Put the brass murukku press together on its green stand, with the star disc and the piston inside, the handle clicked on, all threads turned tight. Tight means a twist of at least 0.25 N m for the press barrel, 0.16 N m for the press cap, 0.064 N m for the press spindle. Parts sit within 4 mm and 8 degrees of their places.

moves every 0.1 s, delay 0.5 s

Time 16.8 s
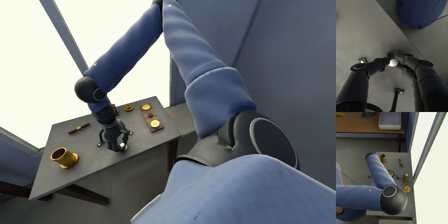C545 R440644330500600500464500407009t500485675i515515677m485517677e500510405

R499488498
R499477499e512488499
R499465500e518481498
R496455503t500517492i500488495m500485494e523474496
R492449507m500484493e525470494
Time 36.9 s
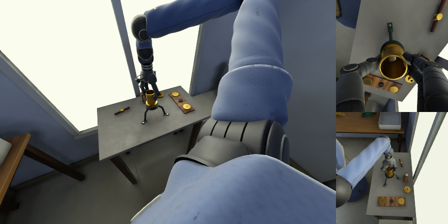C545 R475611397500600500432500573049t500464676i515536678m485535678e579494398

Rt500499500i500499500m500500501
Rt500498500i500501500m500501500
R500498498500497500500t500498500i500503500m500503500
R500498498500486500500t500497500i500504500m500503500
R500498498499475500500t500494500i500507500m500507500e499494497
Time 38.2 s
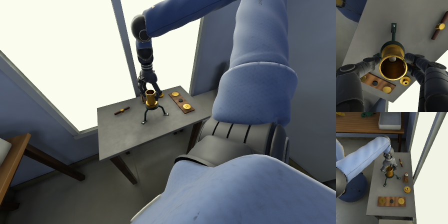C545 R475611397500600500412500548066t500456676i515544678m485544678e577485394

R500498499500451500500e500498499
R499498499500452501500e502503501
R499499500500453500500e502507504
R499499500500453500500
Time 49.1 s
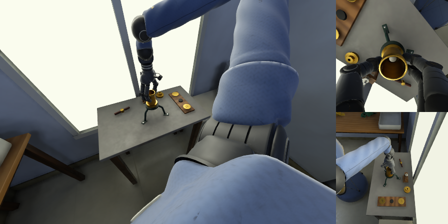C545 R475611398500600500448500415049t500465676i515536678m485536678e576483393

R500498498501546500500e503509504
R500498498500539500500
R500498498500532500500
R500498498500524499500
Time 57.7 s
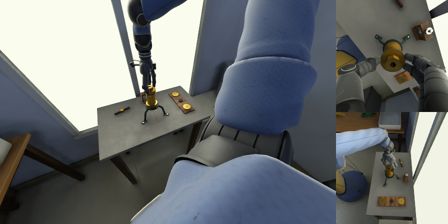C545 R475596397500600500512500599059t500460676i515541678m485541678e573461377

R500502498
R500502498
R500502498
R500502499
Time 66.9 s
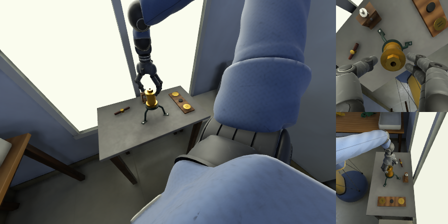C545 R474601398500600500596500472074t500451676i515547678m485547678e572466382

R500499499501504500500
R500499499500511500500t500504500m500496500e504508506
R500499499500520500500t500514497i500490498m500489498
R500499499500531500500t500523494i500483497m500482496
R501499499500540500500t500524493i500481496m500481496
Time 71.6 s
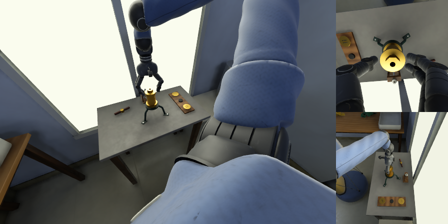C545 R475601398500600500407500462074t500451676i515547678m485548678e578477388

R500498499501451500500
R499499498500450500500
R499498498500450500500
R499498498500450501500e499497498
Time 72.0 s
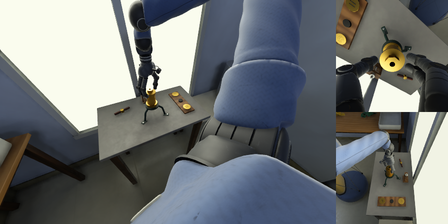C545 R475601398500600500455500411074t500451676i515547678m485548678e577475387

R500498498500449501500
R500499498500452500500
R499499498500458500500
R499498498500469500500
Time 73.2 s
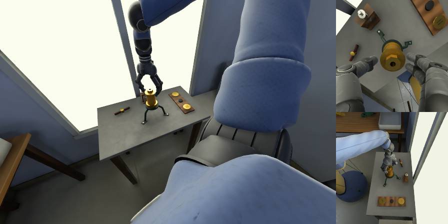C545 R474601398500600500595500469074t500451676i515547678m485548678e572466382

R500499498500505500500
R500499499501511500500t500505500i500496500m500496500
R500499499501521500500t500515497i500489498m500489498e505509506
R500499499500531500500t500524494i500482496m500482496
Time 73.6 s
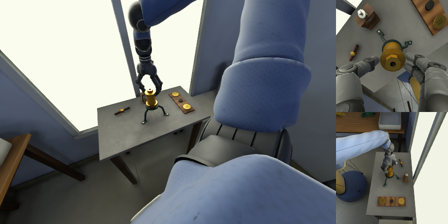C545 R474601398500600500595500468066t500455676i515544678m485544678e572466382

R501499499500540500500i500481496m500481496
R501499499500546500500t500525493i500480496m500480496
R501499499500549500500
R501499499500549500500
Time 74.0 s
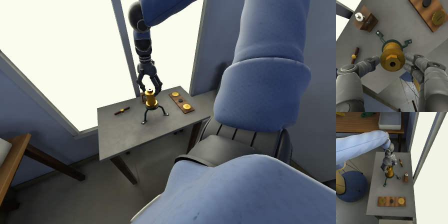C545 R474601398500600501591500458061t500458676i515542678m485541678e572466382

R501499499500550500500
R501499498500550499500
R501499498500550499500e504511507
R501499498500549500500
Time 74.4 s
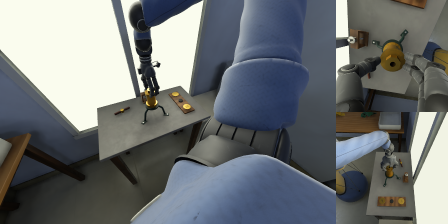C545 R474601398500600500551500414058t500460676i515541677m485540678e574470384

R501499498500549500500e508519511
R501499497500550500500
R501499497500550500500e504514508
R501498497500550499500
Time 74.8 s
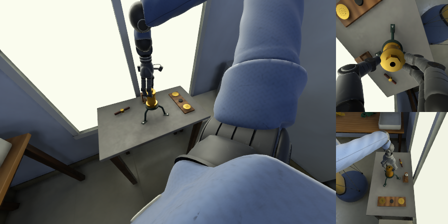C545 R475601398500600500481500402058t500460676i515540677m485540678e576473386

R500499497500550499500
R500499497500549500500e503510505
R500498497500546500500
R500499497500542500500
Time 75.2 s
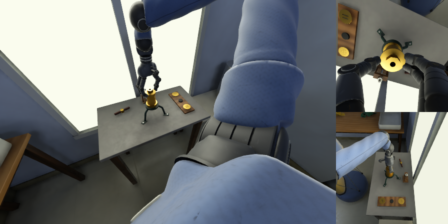C545 R475601398499600500421500439058t500460676i515540677m485540678e578478389

R500499497500536500500
R500498497500529500500
R499498497500522500500e501507504
R499499498500516499500
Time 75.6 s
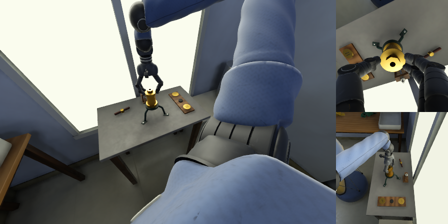C545 R475602398500600500400500505058t500460676i515540677m485540678e579481391

R501499500
hold
Ri500483497m500478495
hold
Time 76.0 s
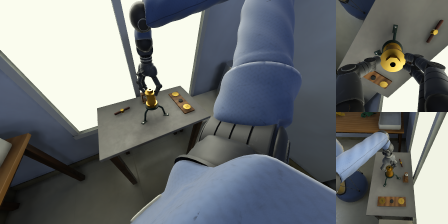C545 R475601397499600500414500551059t500460676i515540677m485541678e580482391

R502499500500502500500t500517496i500489498m500485497
R502498500t500504500i500497500m500496500
Rt500499500i500501500m500501500
R501497500t500498500i500502500m500502500
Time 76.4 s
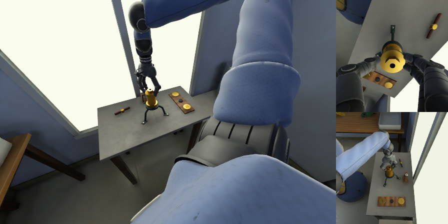C545 R475602397500600500419500558058t500460676i515539677m485542678e579483392

R501495499501499500500t500497500i500502500m500503500
R500489499501492500500t500494500i500504500m500504500
R499481500500482500500t500493500i500507500m500504500e500487491
R496471506500470500500e494471481
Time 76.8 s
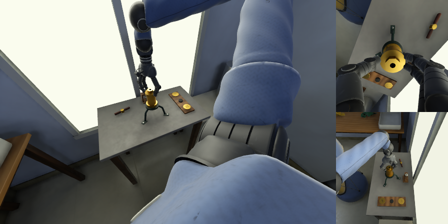C545 R475601397500600500419500559060t500459676i515540678m485543678e580484392

R493469514500461500500i500503500e491470481
R488483527500459500500e483482493
R484502537500460500500e477501508
R482517542500460500500e473509515
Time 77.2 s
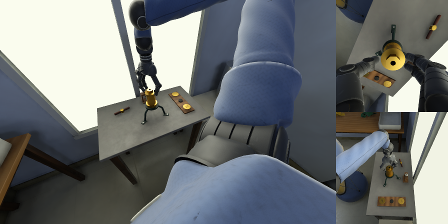C545 R475599397500600500415499553069t500454676i515544678m485546678e580482391

R482524542501458500500e470509515
R483528541501456501500
R483531540501455501500
R484533538501455501500
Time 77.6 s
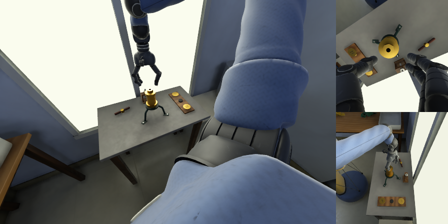C545 R471590406500600500400500501075t500450676i515549678m485548678e576472385

R486531532502456501500
R489527524502461501500
R494520514501474501500e488514511
R498514505501486501500e497515511
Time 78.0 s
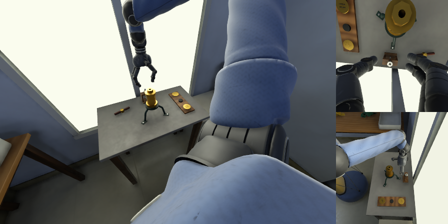C545 R463601423500600499418500443075t500450676i515549678m485548678e563473390

R500506501501494501500
hold
R499498498
hold
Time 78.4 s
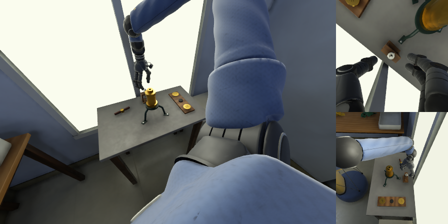C545 R458614436501600499464500407075t500450676i515549678m485548678e549475393

hold
hold
R500499499
hold
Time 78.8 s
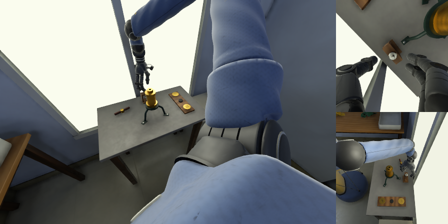C545 R458617437500600500472500404076t500450676i515549678m485548678e548478395

R500498499
R500498499
hold
Rt500503500i500497500m500497500
R500504499t500511500i500489500m500489500
R500510499t500512500i500488500m500488500
R501516499t500512500i500488500m500488500
R501519498t500512500i500488500m500487500
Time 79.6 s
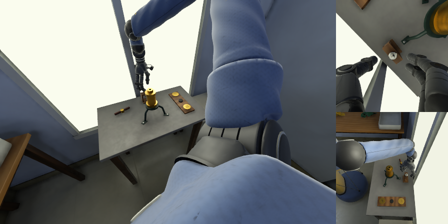C545 R457617437500600500472500404076t500450676i515549678m485548678e548479395

R501517498t500512500i500488500m500487500
R500511499t500512500i500488500m500487500
R500505498t500512500i500488500m500487500
Rt500505500i500489500m500494500
Ri500494500m500500499
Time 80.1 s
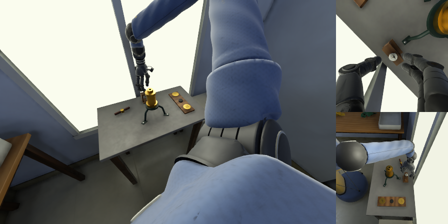C545 R457621438500600500472500404052t500462676i515537678m485537678e547481397

Rt500503499i500499499m500497499
Rt500510497i500496498m500492498
Rt500513495i500493497m500489497
Ri500492497
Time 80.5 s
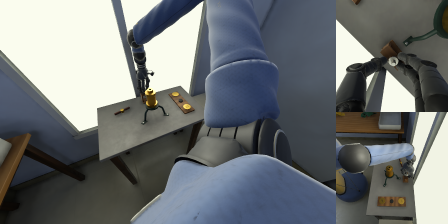C545 R458627437500600500472500404022t500477676i515522678m485521679e546484398

Rt500512496i500491497
hold
R500496499t500512496m500489497
R500492499m500489496
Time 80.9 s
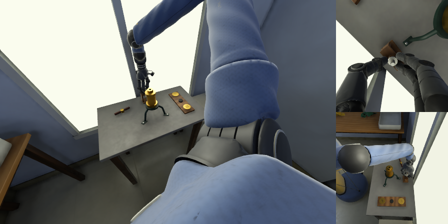C545 R458627437500600500472500404018t500479677i515520678m485519678e546484399

R500488499t500513495i500490497
R500485498
R500481498t500514494i500490496m500488495
R500477499t500515494i500488496m500487495
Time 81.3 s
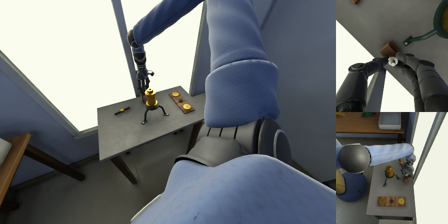C545 R458627437500600500472500404017t500480676i515519678m485519678e546484399

R500473499e507498498
R500471499e511504501
R500468499e510501499
R500467498
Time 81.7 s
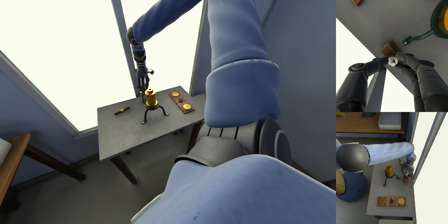C545 R458624437500600500472500404017t500480676i515519678m485519678e547482397

R501467495
R502468492500498500500
R504470487500490500500
R506471484500481499500
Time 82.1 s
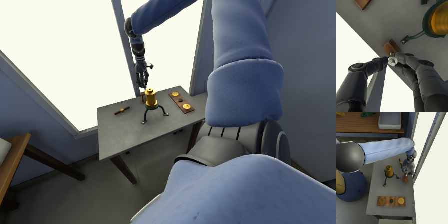C545 R458613438500600500472500404016t500480676i515519678m485519678e551480396

R507473482500468499500
R508475479500456500500
R509477478500449500500e509481483
R509478478500447500500
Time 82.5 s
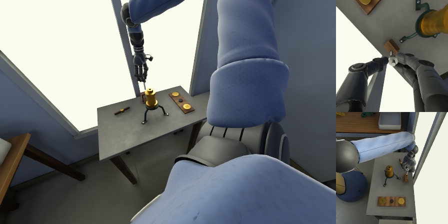C545 R458600436499600500473500404016t500480676i515519678m485519678e554475392

R508480479499447499500
R508481478499447499500
R509481477500448500500
R509481477500448501500
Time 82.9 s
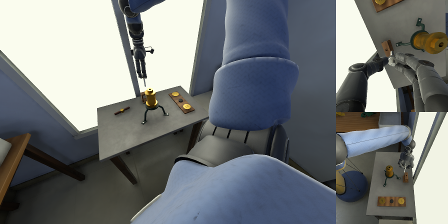C545 R461590429500600501516501401016t500480676i515519678m485519678e558466385

R510482476500448500500
R509482476500447500500
R509483476499447500500
R509485477499448499500e506486479
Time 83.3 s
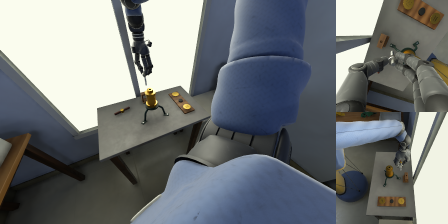C545 R465582421500600500580500440016t500480676i515519678m485519678e560456376

R509487478500448500500e506487480
R509490479500447500500e506488481
R508493480499448500500e507492486
R506498484499455500500e512506504
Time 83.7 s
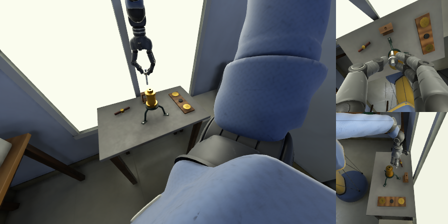C545 R469575412499600501599500512016t500480676i515519678m485519678e565447365

R504502488500463500500e520521522
R503505493500476500500e518526528
R502506496500488500500e510520521
R500503496e504511512
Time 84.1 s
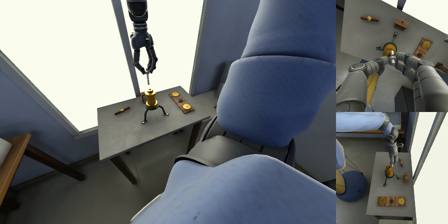C545 R473570403500600501563500578016t500480676i515519678m485519678e568441355

R499500496500499499500
hold
hold
hold
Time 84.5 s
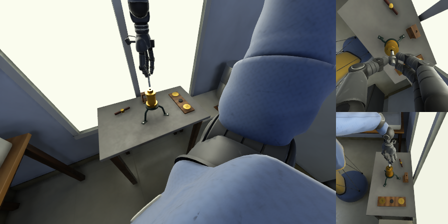C545 R475571398499600501514500599016t500480676i515519678m485519678e575446360

R501500499e504507507
R500502498e505511512
R499504498e505513514
R499504498e505513514
